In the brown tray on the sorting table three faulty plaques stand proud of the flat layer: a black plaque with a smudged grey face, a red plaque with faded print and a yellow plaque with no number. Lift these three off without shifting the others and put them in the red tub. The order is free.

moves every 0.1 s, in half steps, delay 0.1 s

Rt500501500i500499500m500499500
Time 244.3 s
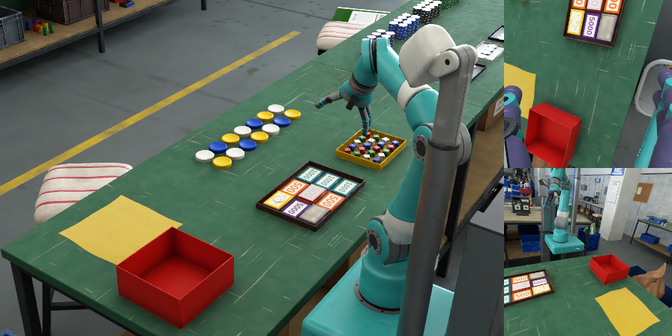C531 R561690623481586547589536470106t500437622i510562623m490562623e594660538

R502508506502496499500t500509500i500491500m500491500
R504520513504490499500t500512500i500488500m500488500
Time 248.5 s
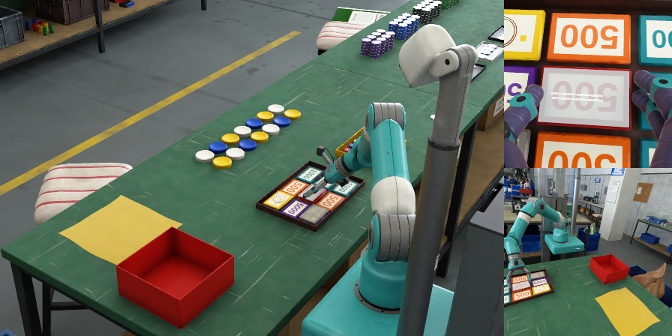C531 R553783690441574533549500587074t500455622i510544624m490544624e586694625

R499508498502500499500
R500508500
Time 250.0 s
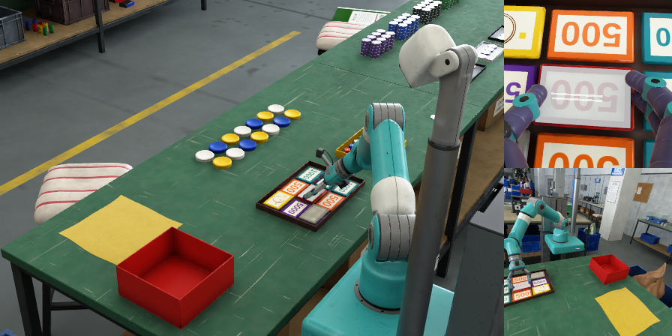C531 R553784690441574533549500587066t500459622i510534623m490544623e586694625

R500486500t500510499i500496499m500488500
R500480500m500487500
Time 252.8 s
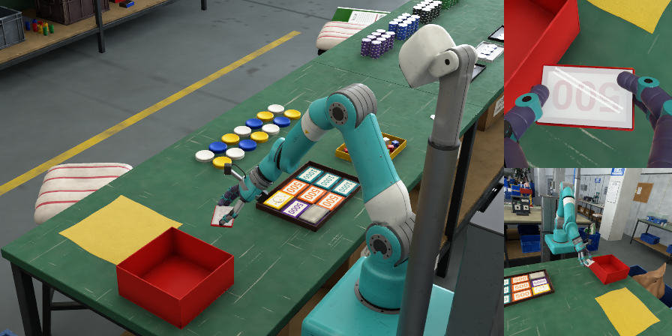C531 R486757617434575501499498600063t500460622i510530623m490544623e557667586

R429500423500482500500
R429500423500482500500
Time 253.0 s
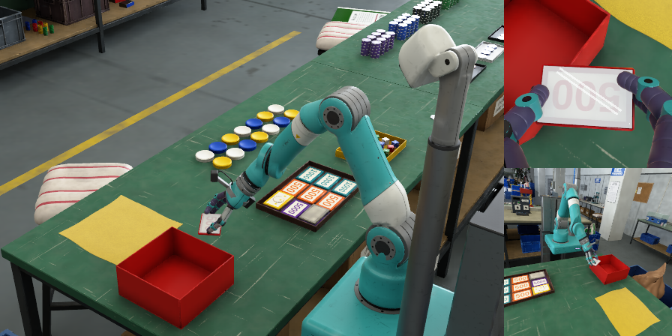C531 R479758608435576497492498600063t500460622i510530623m490544623e553668583

R429502425500484500500
R429506425500484500500
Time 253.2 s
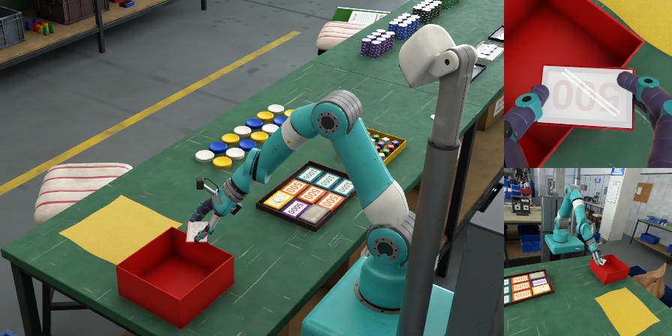C531 R471758600435576493486498599063t500460622i510530623m490544623e549669581

R430518427500484500500
R436534432498484501500
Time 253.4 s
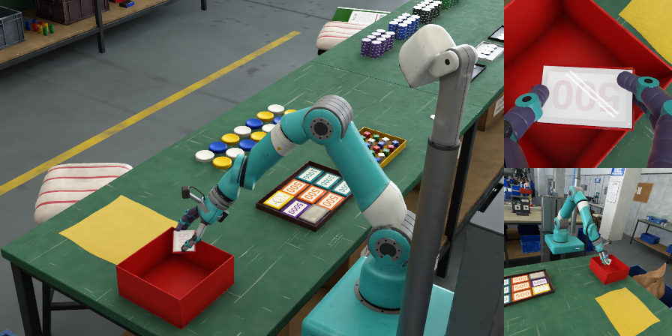C531 R463760591436576489480497598063t500460622i510530623m490544623e544672578

R451560450498488501500
R471580473501494502500
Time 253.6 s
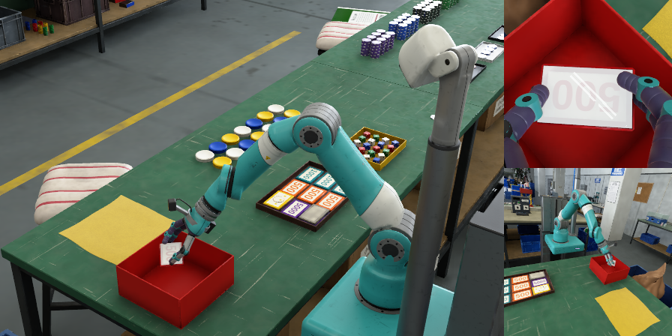C531 R458766585437576485475498597063t500460622i510530623m490544623e537676577

R489580491501498502500
R498568499
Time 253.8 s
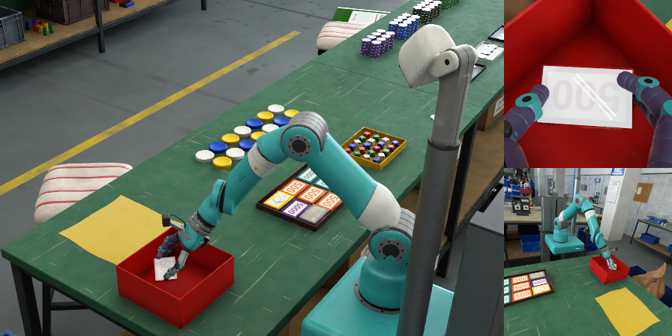C531 R456775583437576485474498597063t500460622i510530623m490544623e532681578

R501548502
R501532502
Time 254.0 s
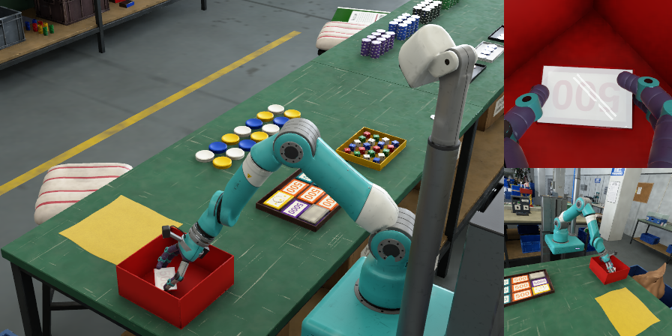C531 R456780583437576485474498597063t500460622i510530623m490544623e530685579

R501522502
R501520502t500507500m500490500
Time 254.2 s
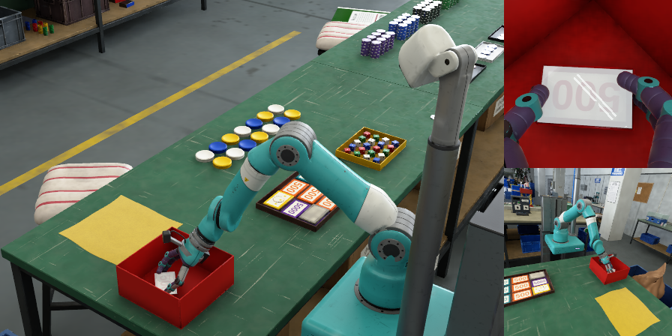C531 R456783583436576485475498597063t500460622i510530623m490544623e528687580

Rt500502500m500497500
R500504500t500499500i500501500m500501500
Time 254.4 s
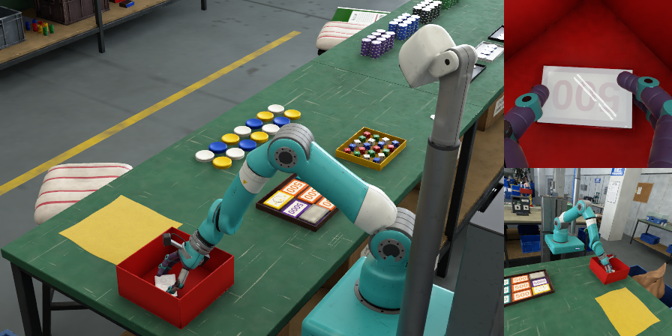C531 R456785584436576485475498597063t500460622i510530623m490545623e528688580

Rt500498500i500502500m500502500
Rt500496500i500504500m500504500
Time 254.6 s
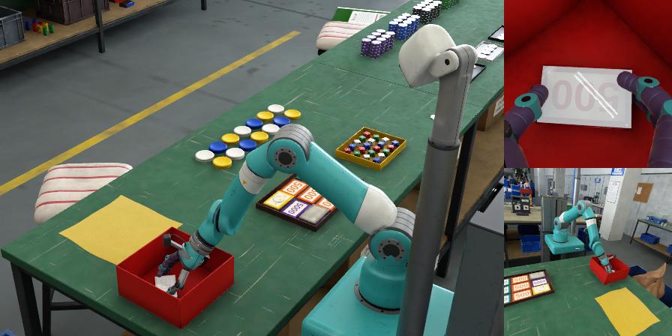C531 R456785584436576485475498597065t500459622i510530623m490546623e528688580

Rt500495500i500506500m500505500
Rt500497500i500512500m500502500
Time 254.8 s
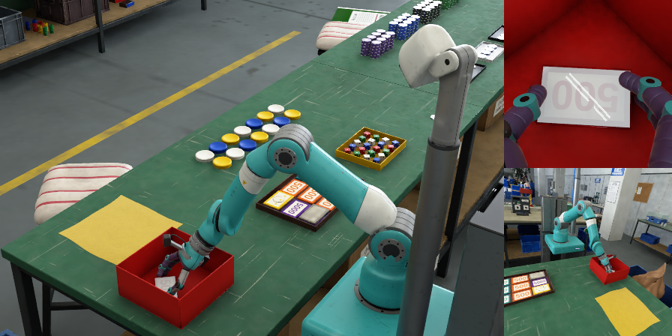C531 R456785584436576485475498597070t500456622i510533623m490548623e528688580

Rm500498500
Rm500495500
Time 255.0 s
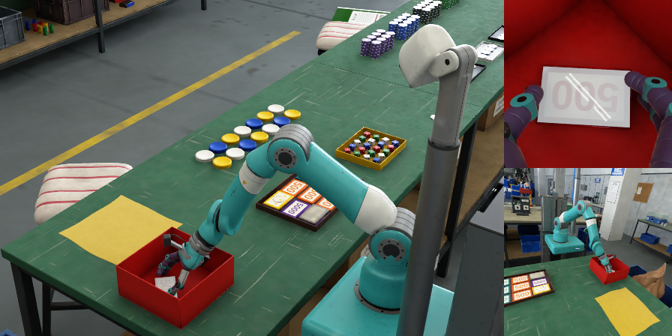C531 R456785584436576485475498597075t500455622i510540623m490548623e528688580

Ri500504500
hold
hold
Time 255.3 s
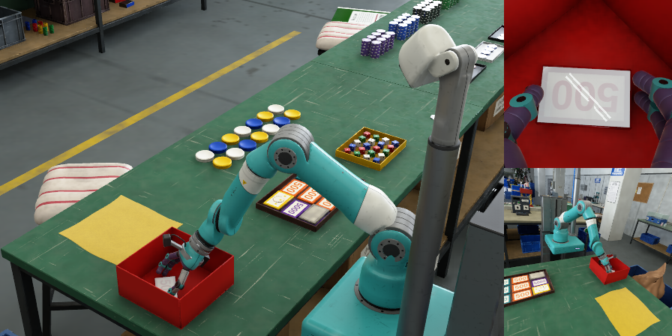C531 R456785584436576485475498597075t500455622i510544623m490545623e528688580

hold
R500478500
R502454501
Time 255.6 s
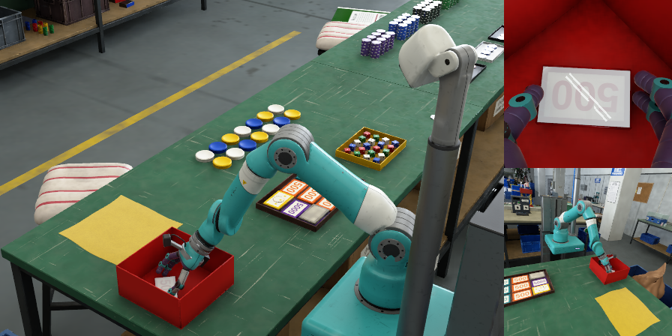C531 R456783584436576485475498597075t500455622i510544623m490544623e529686580

R510430505
R519414513500504500500
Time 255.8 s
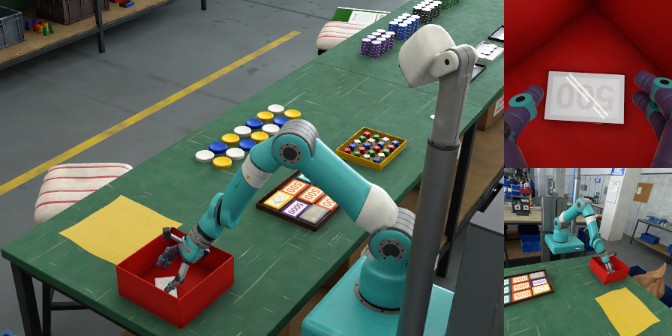C531 R457775584436576485475498597075t500455622i510544623m490544623e532682579

R533414528499508498500
R550426541499512498500
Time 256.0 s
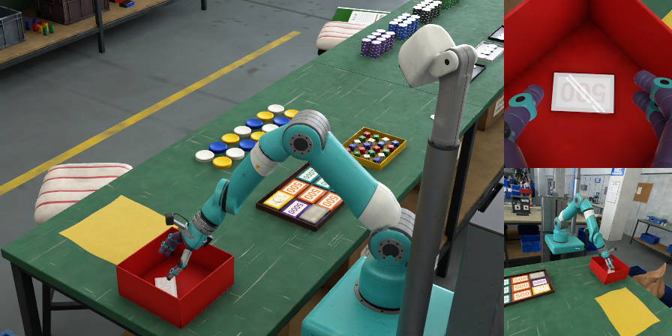C531 R460766587436576487478498597075t500455622i510544623m490544623e539675578

R564448554500514500500
R575468561500516500500
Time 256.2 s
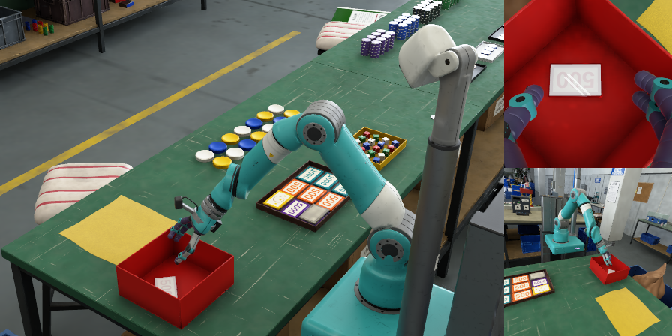C531 R467759592435575490483498598075t500455622i510544623m490544623e546670579

R580484564498518499500
R580496566498518499500
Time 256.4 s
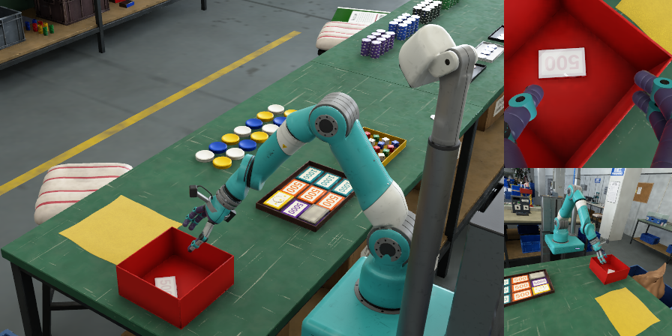C531 R476757599435575494489498599075t500455622i510544623m490544623e552667580

R581502567499518498500
R581502567499518498500
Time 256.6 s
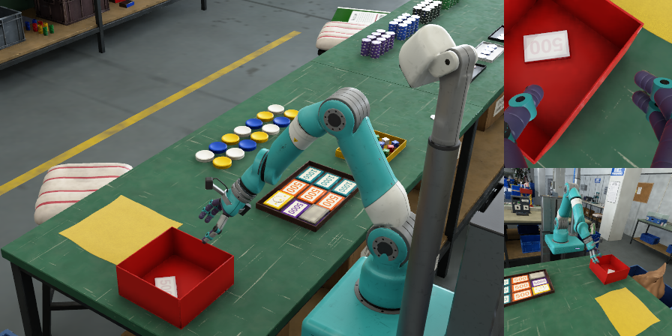C531 R484757607434575498496499600075t500455622i510544623m490544623e557665582

R583502567499520498500
R582504565499520498500
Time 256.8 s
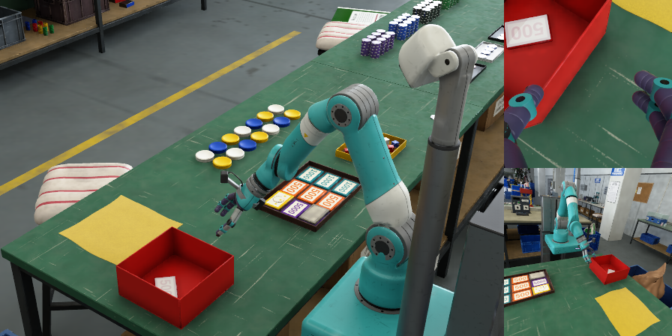C531 R493757614435576502503499600075t500455622i510544623m490544623e561664583

R580508566499520498500
R581510567500518500500
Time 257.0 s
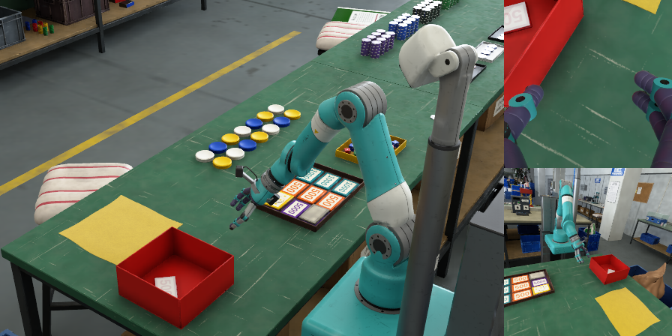C531 R502758621435576507510500599075t500455622i510544623m490544623e565663585

R581514567500518500500
R581516567499520498500
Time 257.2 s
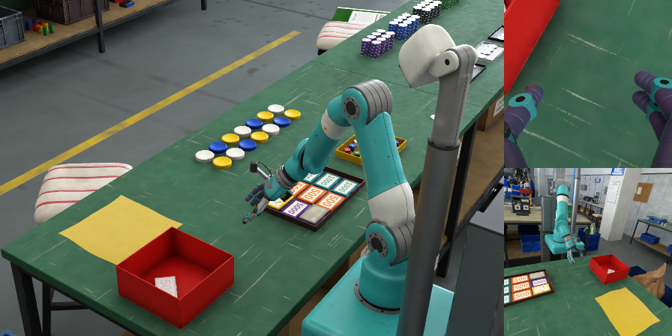C531 R511759628435575511517500599075t500455622i510544623m490544623e568664588

R581518567499520498500
R580520566501518498500
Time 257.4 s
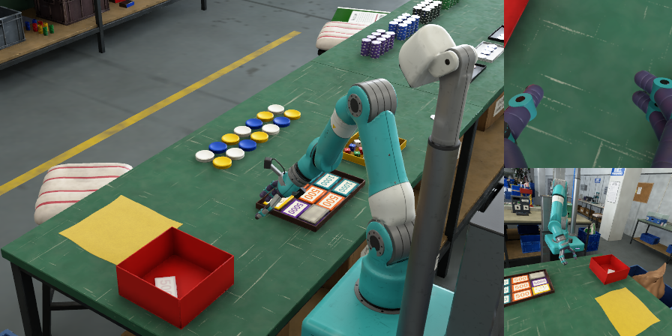C531 R520761636436576515524501597075t500455622i510544623m490544623e571664592

R578524566501518498500
R578524566499520498500
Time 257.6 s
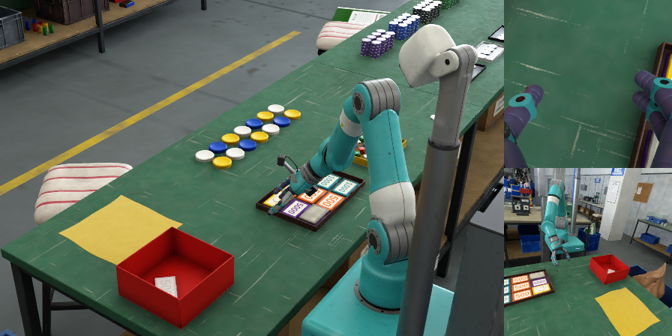C531 R528763643438576519530500595075t500455622i510544623m490544623e574666596

R578526566500520500500
R578526566500518500500
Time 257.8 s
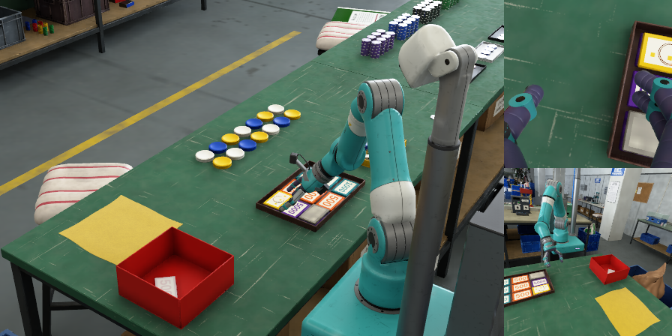C531 R537766650439576523537501593075t500455622i510544623m490544623e578668600

R575524563499518498500
R569522556499516498500
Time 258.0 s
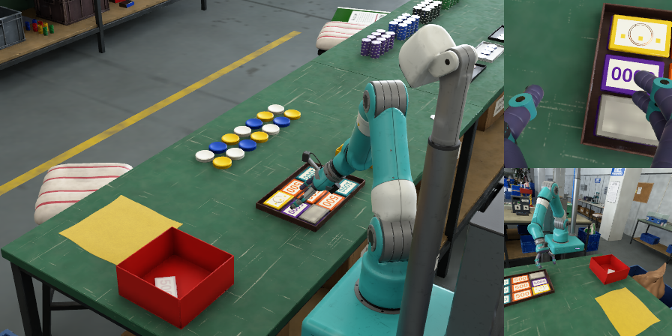C531 R545768657441576527543501590075t500455622i510544623m490544623e582671605

R553516543501512498500
R534512529502510499500
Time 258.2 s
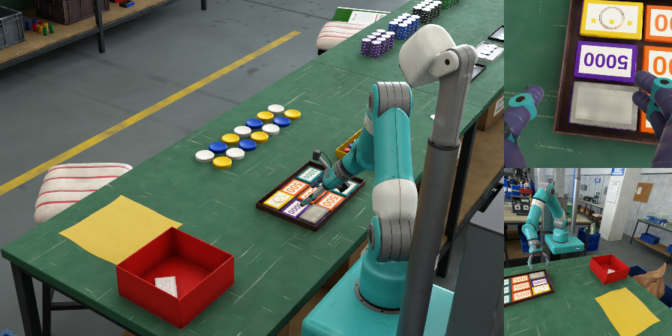C531 R551770662443576529547501588075t500455622i510544623m490544623e584673607

R517506516
hold
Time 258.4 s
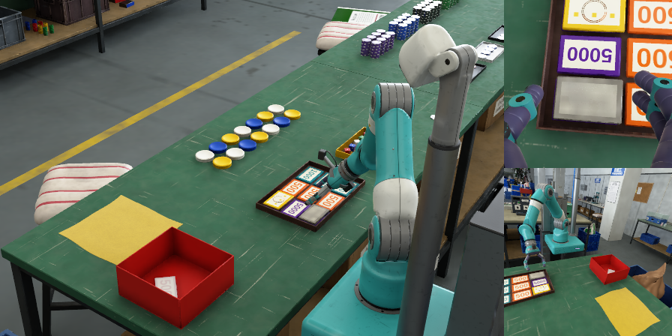C531 R553771664443576531549501587075t500455622i510544623m490544623e586674608

hold
hold
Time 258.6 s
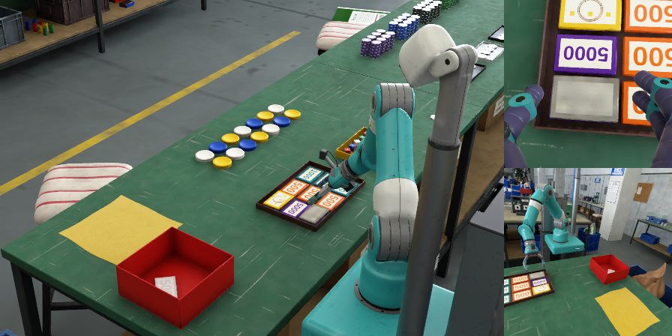C531 R554771664443576531549501587075t500455622i510544623m490544623e586674608

R499516498
R499530498
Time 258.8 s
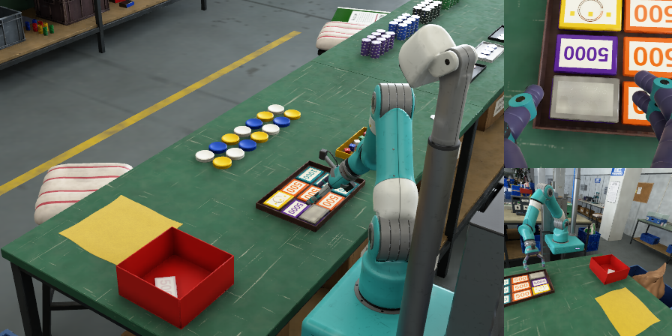C531 R554772664443576531549501587075t500455622i510544623m490544623e586674609

R498536501
R498536501498500499500
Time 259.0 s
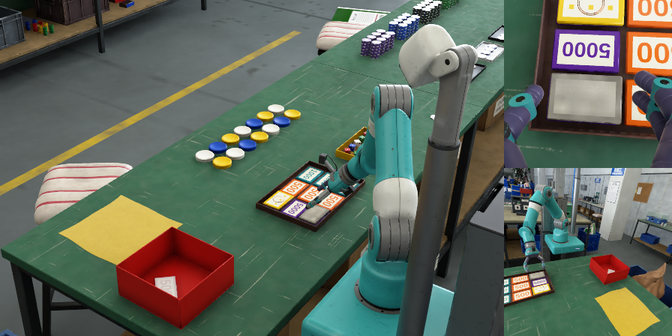C531 R553776664443576531549501587075t500455622i510544623m490544623e585677612

R500528500
R500520500
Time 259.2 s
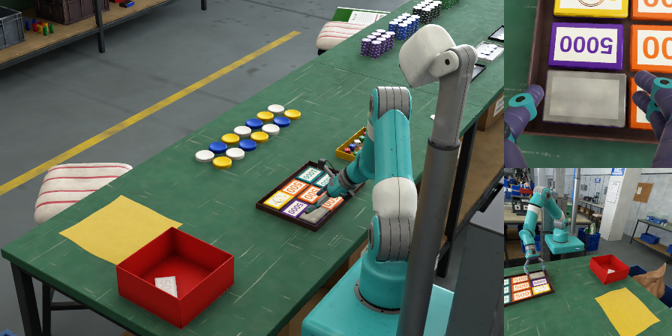C531 R553779664443577530549502587075t500455622i510544623m490544623e585679614

R502518499
R500514500
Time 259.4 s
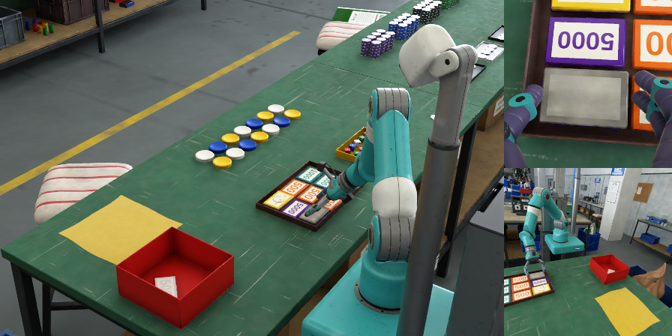C531 R553781663444577530549502587075t500455622i510544623m490544623e585680615

R497508497
R496504495
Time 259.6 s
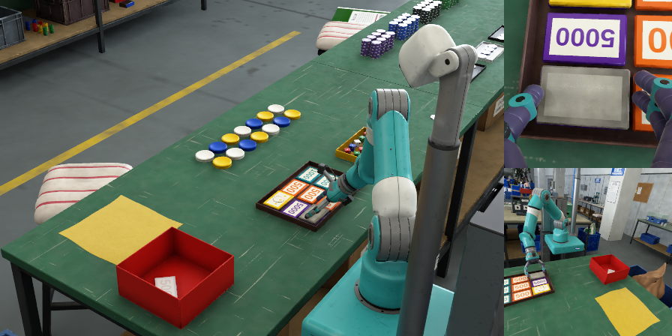C531 R553783663444577530549502587075t500455622i510544623m490544623e585681616

R496502493
R496502493502500499500
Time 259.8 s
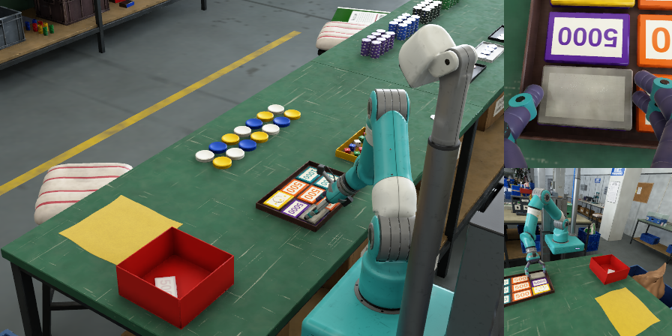C531 R553783663444577530549501587075t500455622i510544623m490544623e585680616

R496504495
R497508497
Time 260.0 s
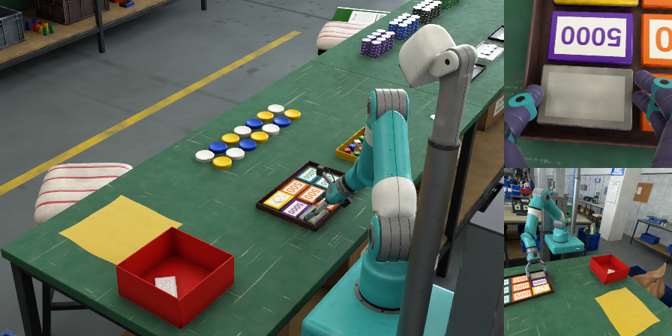C531 R552783662444577531549500587075t500455622i510544623m490544623e585680616

hold
R500502500
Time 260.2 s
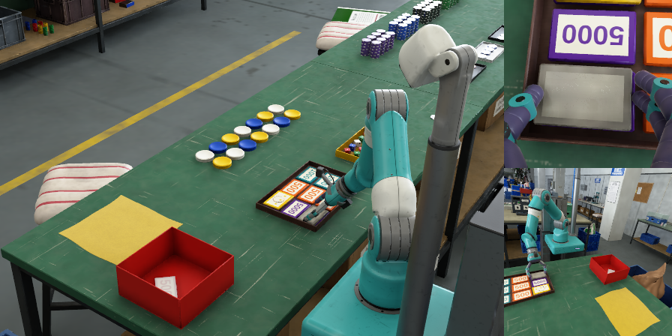C531 R552784662444577531549501587075t500455622i510544623m490544623e584681616

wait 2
Rt500504500i500495500m500495500
Rt500505500i500494500
Rm500494500
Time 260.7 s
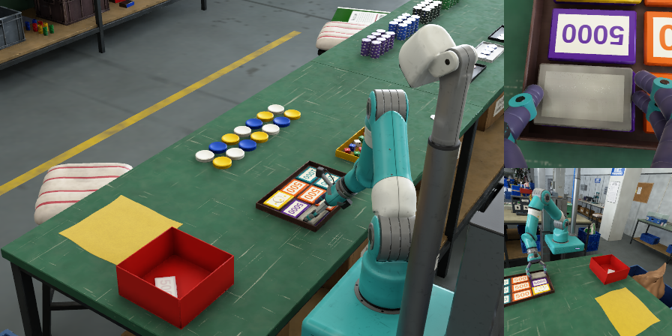C531 R552784662444577531549501587072t500456622i510542623m490544623e584681616

Rt500499500i500499500m500499500
Rt500503500i500498500m500496500
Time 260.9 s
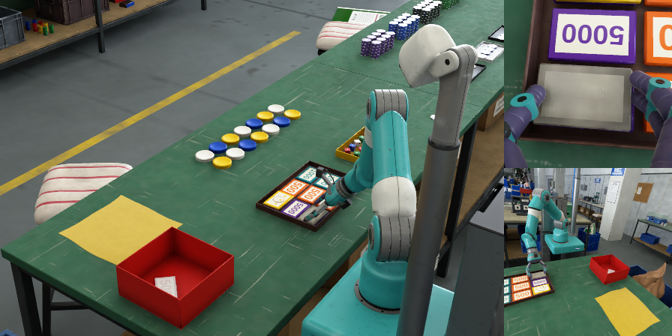C531 R552784662444577531549501587070t500457622i510539623m490543623e584681616

Rt500507500i500495500m500493500
Rt500510500i500493500m500491500
R500496500t500509500i500495500
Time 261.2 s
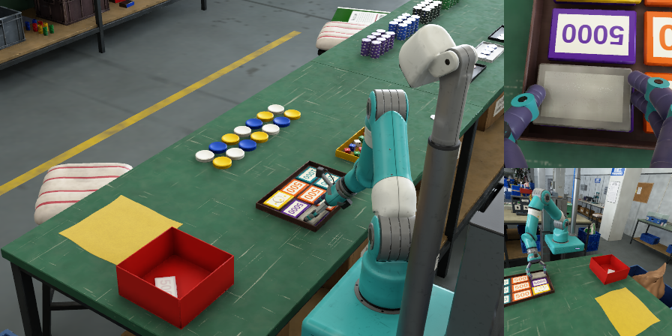C531 R552784662444577531549501587068t500458622i510536623m490543623e584681616

R500492500t500511500i500494500m500488500
R498486501
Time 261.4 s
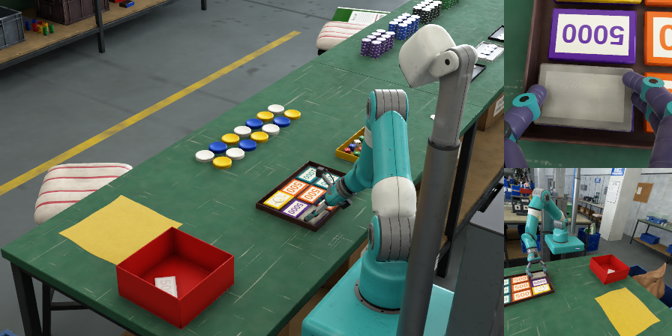C531 R552783662444577531549501587065t500458622i510533623m490543623e584680615

R500482500502500499500t500511499m500487500
R500476500i500498500
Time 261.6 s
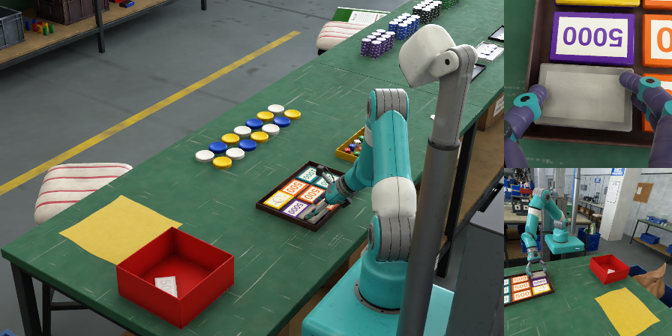C531 R552782662444577531549500587064t500459623i510530623m490543623e584679614

R500474500
R500484500
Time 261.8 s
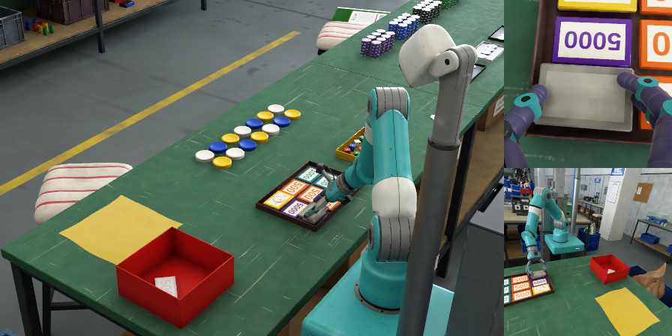C531 R552779662444577532549500587063t500459622i510529623m490543623e584677612

hold
hold
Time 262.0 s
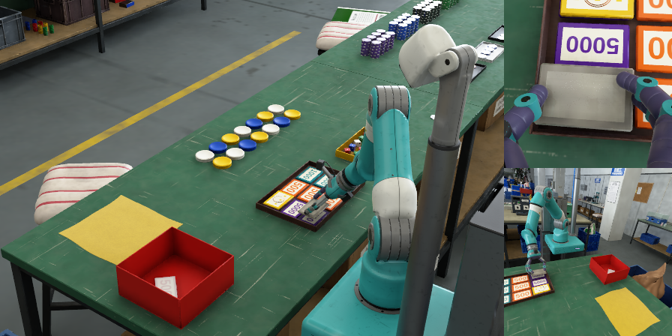C531 R552778662444577532549500587063t500459622i510529623m490543623e584677612

hold
R483492486500496500500
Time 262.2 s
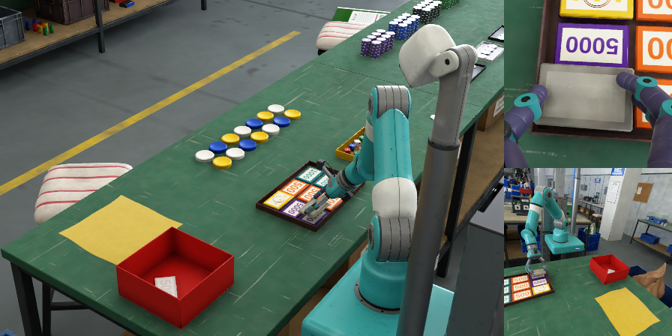C531 R552778662444577532549500587063t500459622i510529623m490543623e584677612

R464484471500492500500
R445474456500488500500
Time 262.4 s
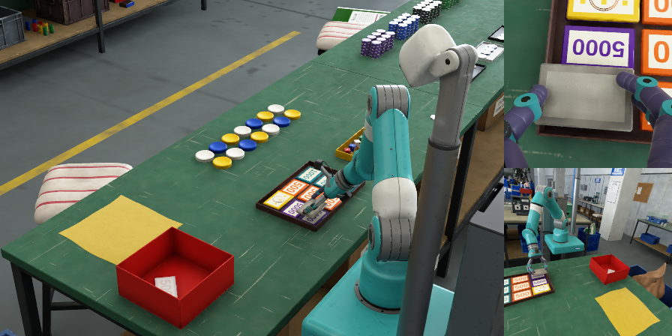C531 R548776659443577530546500589063t500459622i510529623m490543623e582675610

R431468446498484501500
R425464439498482501500
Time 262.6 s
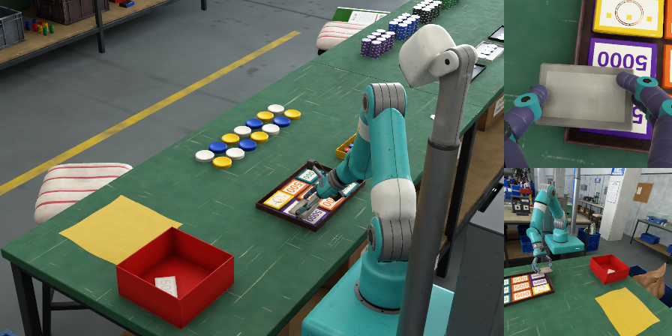C531 R541773653442577527541500591063t500459622i510529623m490543623e579672606

R423464438500482500500
R423464438500482500500
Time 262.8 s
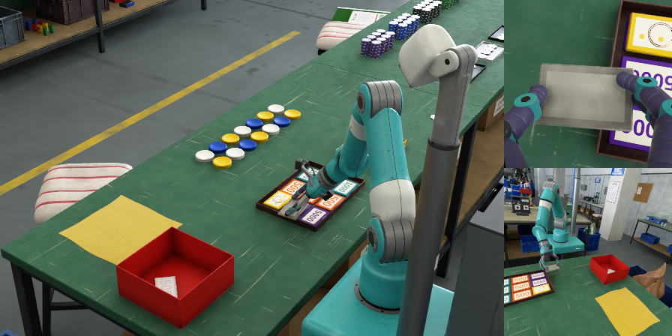C531 R533769646440577523535500594063t500459622i510529623m490543623e575669600

R423464438500480500500
R420466436498480501500
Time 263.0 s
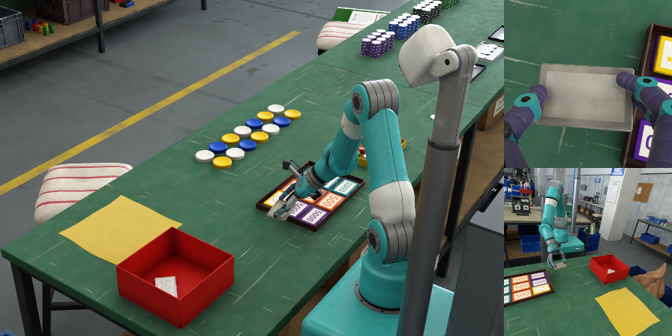C531 R524765639439577519529499596063t500459622i510529623m490543623e572666595

R418470437498480501500
R418474435500480500500
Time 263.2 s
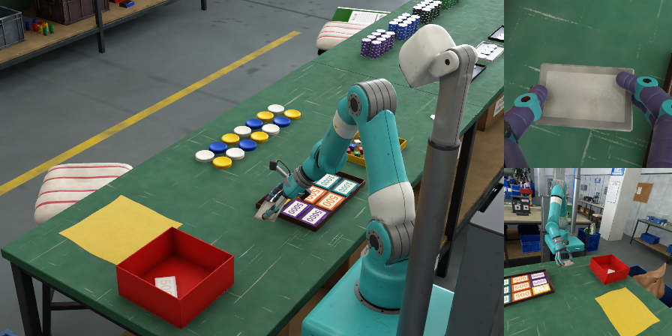C531 R515761632438577514522500598063t500459622i510529623m490543623e569664590

R418480435500480500500
R418484435498480501500
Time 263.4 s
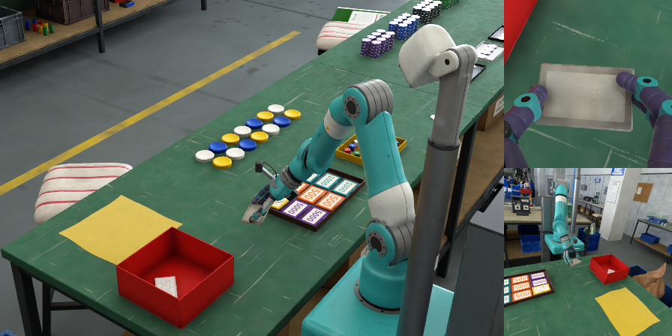C531 R506759625438578510515499599063t500459622i510529623m490543623e566664586

R418488435498480501500
R415492434498480501500
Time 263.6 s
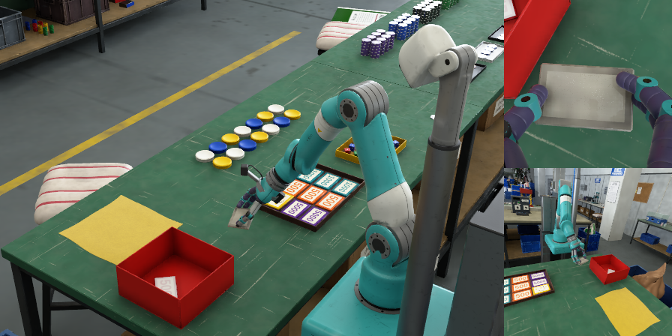C531 R497758618438578505507500600063t500459622i510529623m490543623e563664584

R415496434498480501500
R416498436500480500500
